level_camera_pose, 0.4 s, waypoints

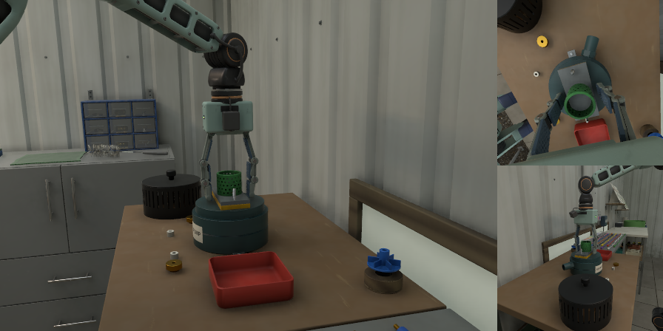R -44 212 850, 0 100 0, 98 0 22, 76. Camera 326, 0 19 98, 100 2 0
R489553463500600500598500522076

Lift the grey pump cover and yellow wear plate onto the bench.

R489553462500600500598500521049
